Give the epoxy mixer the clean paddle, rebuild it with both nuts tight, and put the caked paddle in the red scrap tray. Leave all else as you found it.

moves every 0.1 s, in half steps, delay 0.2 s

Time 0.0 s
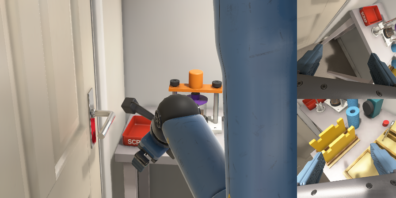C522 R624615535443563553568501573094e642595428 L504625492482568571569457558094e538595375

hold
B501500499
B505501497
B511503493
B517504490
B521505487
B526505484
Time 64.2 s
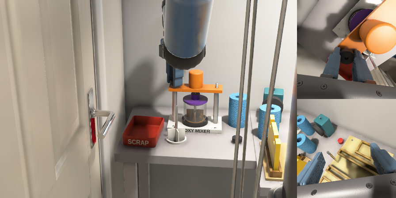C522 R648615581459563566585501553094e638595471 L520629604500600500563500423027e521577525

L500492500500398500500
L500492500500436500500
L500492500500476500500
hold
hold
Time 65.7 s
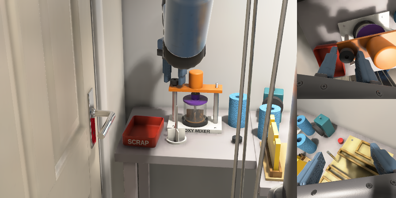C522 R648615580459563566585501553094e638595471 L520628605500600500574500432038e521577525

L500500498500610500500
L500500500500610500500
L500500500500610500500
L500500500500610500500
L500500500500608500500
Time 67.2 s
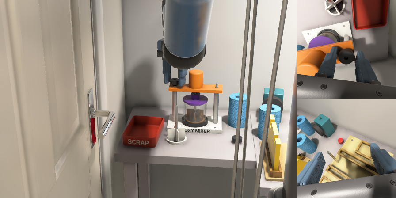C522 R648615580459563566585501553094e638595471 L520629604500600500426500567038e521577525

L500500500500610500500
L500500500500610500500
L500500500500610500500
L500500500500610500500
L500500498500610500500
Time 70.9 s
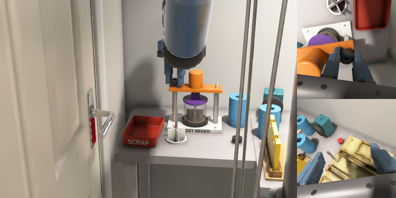C522 R648615580459563566585501553094e638595471 L520629605500600500403500525028e521577525

L500494498500390500500
L500494498500390500500
L500494498500390500500
L500494498500390500500
L500494498500390500500
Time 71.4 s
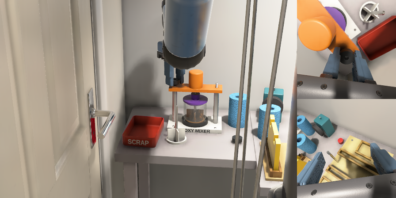C522 R648615580459563566585501553094e638595471 L520629605500600500430500429028e521577525

L500492498500390500500
L500492498500390500500
L500492498500390500500
L500492498500390500500
L500492500500392500500
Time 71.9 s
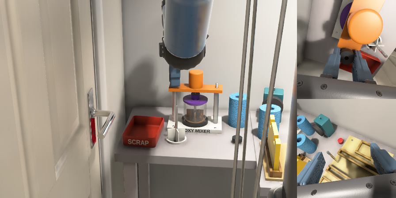C522 R648615581459563566585501553094e638595471 L520629604500600500527500404028e521577525

L500492500500392500500
L500492500500390500500
L500492500500396500500
L500496498500436500500
L500500498500478500500
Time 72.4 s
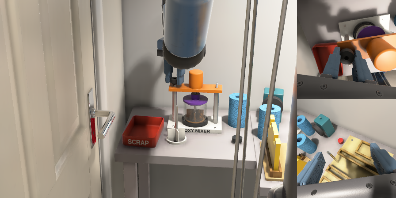C522 R648615580459563566585501553094e638595471 L520628605500600500596500472028e521577525

hold
hold
hold
hold
hold
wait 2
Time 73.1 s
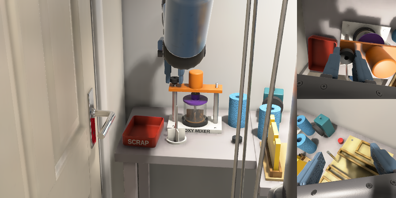C522 R648615580459563566585501553094e638595471 L520628604500600500598500482028e521577525

L502480498500502500500
L504456496500508500500
L511432487500520500500
L524422476500532500500
L545454454506538502500
L563498437510538501500
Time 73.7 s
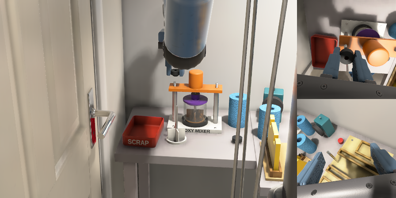C522 R648615580459563566585501553094e638595471 L521617603500600501596500471028e522577524

L569532430502534500500
L563552431492528501500
L555570437492528501500
L550580448494528500500
L541588457496528500500
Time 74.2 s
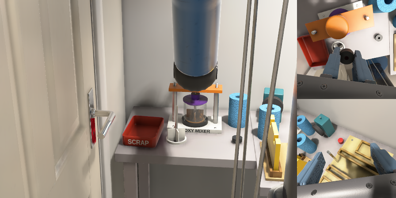C522 R649615580459563566585501553094e638595471 L538621585500600502582501442028e528588507

L532594467500528498500
L520600478502526498500
L513600487500524500500
L506590494500520500500
L500574500502512500500
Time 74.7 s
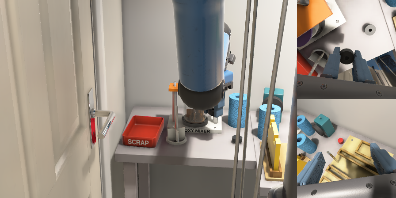C522 R648615580459563566585501553094e638595471 L547648576500600500564500423028e530591498

L498550500502506500500
L500528500
L500512500
hold
hold
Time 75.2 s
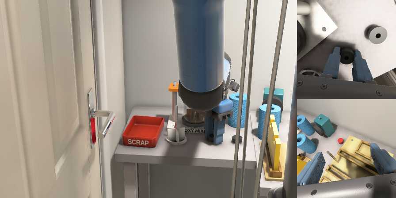C522 R648615580459563566585501553094e638595471 L547663576500600500557500418028e530591499

hold
L500502498498500500532
hold
hold
hold
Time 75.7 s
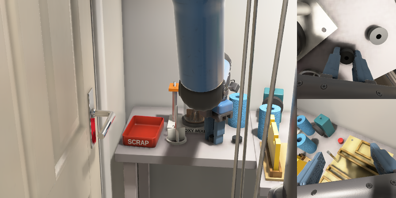C522 R648615580459563566585501553094e638595471 L547663576500600500557500418028e530591499

hold
hold
L500496500
L500476500502498498500
L500452500504496498500
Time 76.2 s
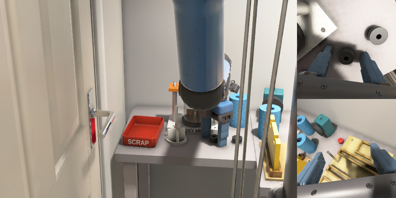C522 R648615580459563566585501553094e638595471 L547663576500600500557500418060e530591499

L502424502511492493500
L502400506517486487500
L502390504521484484500
L502388506521482484500
L499388514521482482500
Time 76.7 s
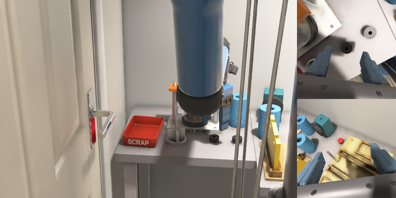C522 R648615580459563566585501553094e638595471 L547644577507599510563504423060e527594492

L494394529523482480500
L482412556522480478500
L470434581522480476500
L463460595520482478500
L461480593519484480500
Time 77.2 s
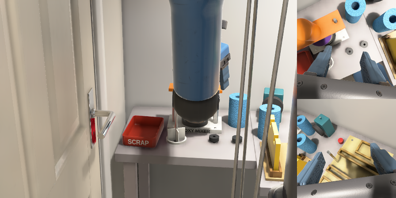C522 R649615580459563566585501553094e638595471 L545616586521592533577506436060e525593494

L470506573517488481500
L480530550515490483500
L492546523509494491500
L498552504
L500550498
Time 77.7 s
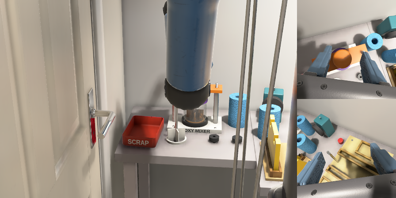C522 R648615580459563566585501553094e638595471 L537617606531581549585500447060e522591499

L500544500
L500526500
hold
hold
hold
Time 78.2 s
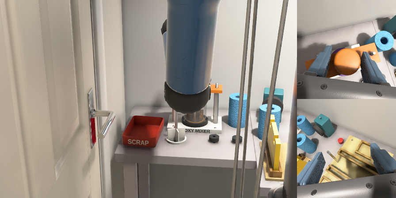C522 R648615580459563566585501553094e638595471 L537627606531581550585500447060e522592497

L502500498500500498460
L500500498500500498460
L500500500500500500460
hold
L500500500500500500460
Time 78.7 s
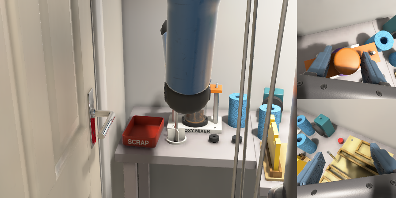C522 R648615580459563566585501553094e638595471 L537628605531581550585500447047e522592497

L500500500500500500490
L500500500500500500490
L500500500500500500490
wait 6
L500500502
hold
hold
L500480502
L500458500
L502442496
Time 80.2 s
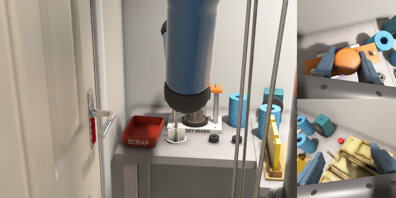C522 R648615580459563566585501553094e638595471 L537626606531581550585500447045e522592498

L505440488
L517472461
L529516432
L534548419
L536562417
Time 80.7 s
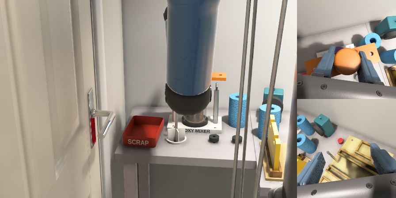C522 R648615580459563566585501553094e638595471 L541618597531581550585500447045e523594491

L534568419
L534568421
L534568421
L532566423
L527562434
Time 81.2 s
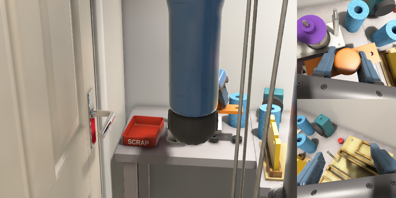C522 R648615580459563566585501553094e638595471 L550637575531581550585500447045e522597467

L522558448
L514560471
L505560488
L500546496
L500528500
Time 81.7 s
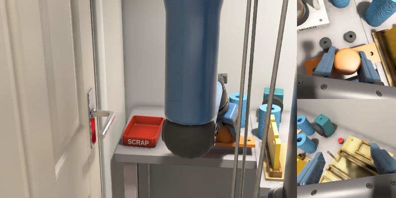C522 R648615580459563566585501553094e638595471 L555654564531581550585500447045e520596457

L500512500
hold
hold
hold
L500502500498500500510
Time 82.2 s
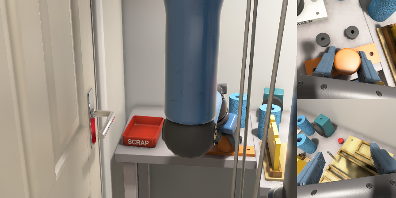C522 R648615580459563566585501553094e638595471 L555658564531580550585500447045e520596457

hold
hold
L500500500
L500496500
L500476500
L500454500
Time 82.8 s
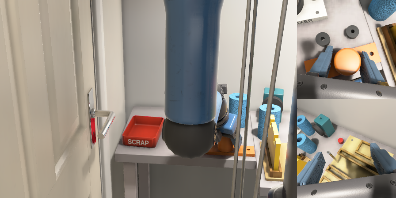C522 R648615580459563566585501553094e638595471 L555658564531581550585500447055e520596458

L498434500500498500500
L496426506
L490436525500498500500
L480448548500496500500
L469456569500494500500
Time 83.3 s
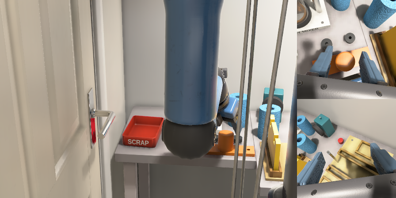C522 R648615580459563566585501553094e638595471 L555643565531581550585500448055e521596458

L461458585500494500500
L457456594500494500500
L457456594500492500500
L459456590500492502500
L460462583500494502500
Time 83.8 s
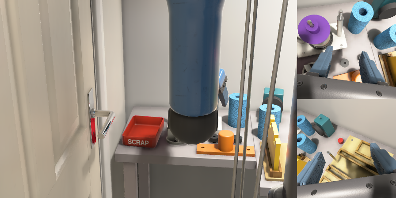C522 R648615580459563566585501552094e638595471 L545631586528581552588499453055e523596480

L467488567500494500500
L478516546502494500500
L490538523
L496548506
L500550498500500500500
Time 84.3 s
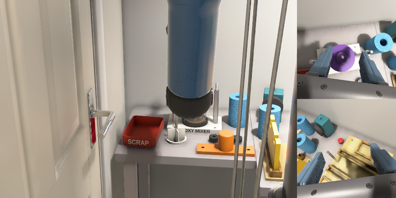C522 R648615580459563566585501553094e638595471 L536628605525581553591500458055e522593494

L502542496
L502524498
hold
hold
hold
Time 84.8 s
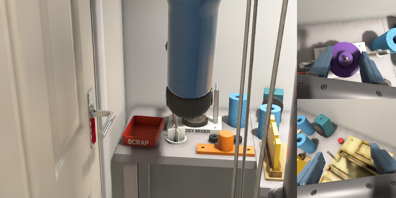C522 R648615580459563566585501553094e638595471 L536638605525581553591500458055e522593493

hold
L500500500500500500494
hold
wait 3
L500498498500500500494
hold
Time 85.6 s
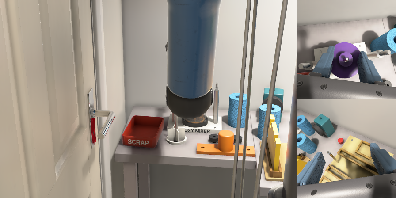C522 R648615580459563566585501553094e638595471 L536638605525581553591500458049e522593494

L500500500500500500494
hold
L500498500500500500494
hold
L500500500500500500494
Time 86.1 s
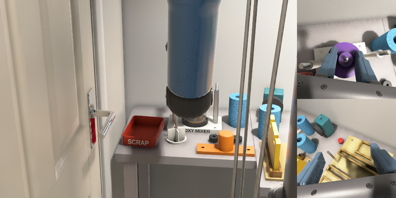C522 R648615580459563566585501553094e638595471 L536638605525581553591500458031e522593494

hold
L500500500500500500494
hold
hold
hold
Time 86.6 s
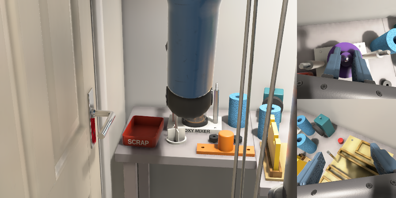C522 R648615580459563566585501553094e638595471 L537638605525581553591500458026e522593494

hold
L500480498
L500460500
L498448500
L498442500
L496436502
L489434509500498500500
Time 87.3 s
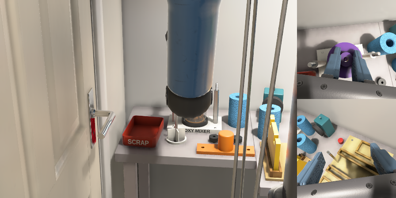C522 R648615580459563566585501553094e638595471 L536628605525581553591500458026e522593494

L462446525500492500500
L433462543500486500500
L414486555498484500500
L406508560500482500500
L408530557500482500500
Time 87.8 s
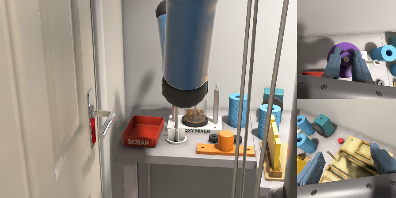C522 R649615580459563566585501553094e638595471 L523616613520581555594499466026e519589504

L416550551500484502500
L435574539502486502500
L456594526502490502500
L479606512
L492608503
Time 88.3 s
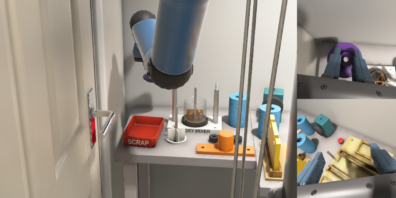C522 R648615580459563566585501553094e638595471 L503632626513581557598500479026e513584514

L500600500
L502584500
L502558498
L502534498
L502514498
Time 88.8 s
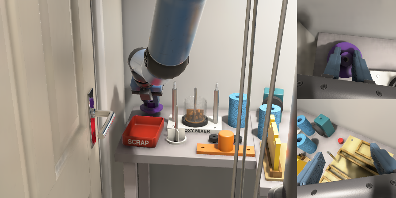C522 R648615580459563566585501553094e638595471 L502657627512581558598500479026e511580520

hold
hold
L500502498
L500502498500500500511
hold
hold
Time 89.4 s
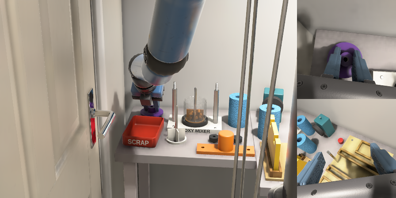C522 R648615580459563566585501553094e638595471 L502658626512581558598500479026e511579521

hold
L500496500
L500476502
L500450502
L508420495500504500500
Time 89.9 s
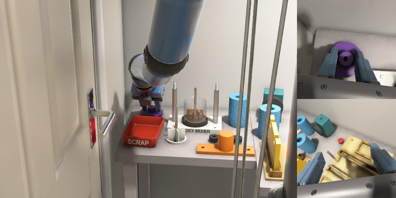C522 R648615580459563566585501553094e638595471 L502656626512581558598500479037e511580520

L519400486498506500500
L538400475498508500500
L557414465498510500500
L577434456498510500500
L588452449498508500500
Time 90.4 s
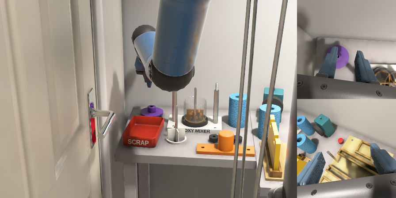C522 R648615580459563566585501553094e638595471 L510632621515581556596500474037e515586510

L594466444498508500500
L590476445498508500500
L573498456498508498500
L550524470500506498500
L527544486500504500500
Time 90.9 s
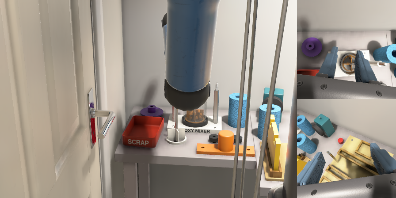C522 R649615580459563566585501553094e638595471 L533624607519583553594500467037e522592498

L508554495
L500550500
L500544500
L500524498
L500506498
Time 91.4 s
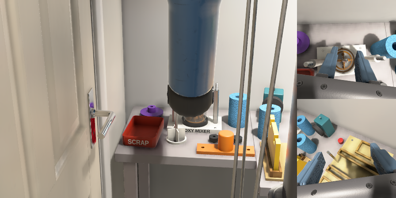C522 R648615580459563566585501553094e638595471 L536637606519583553594500465037e523593495

hold
L500500500
L500500500500500500463
hold
hold
hold
